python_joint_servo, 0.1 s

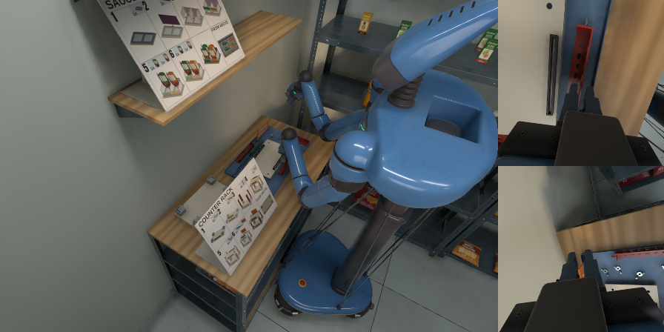R joints 29 32 103 0 -110 69, 578 -489 1030, 37 -20 -91, -91 9 -40, 14. L joints -44 21 96 10 -107 -43, 413 -156 890, 0 -22 -98, -100 2 0, 13. Torso joints 661. Base. Camera 52 889 1984, 35 -59 -73, -85 -52 2
right.servo_j([0.501, 0.551, 1.799, 0.001, -1.912, 1.198])
right.gripper.move(0.014)
left.servo_j([-0.769, 0.361, 1.673, 0.167, -1.875, -0.756])
left.gripper.move(0.013)
torso.move(0.661)
base.move(0.000, 0.000, 0.000)

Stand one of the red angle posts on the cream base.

left.servo_j([-0.773, 0.348, 1.664, 0.164, -1.862, -0.754])
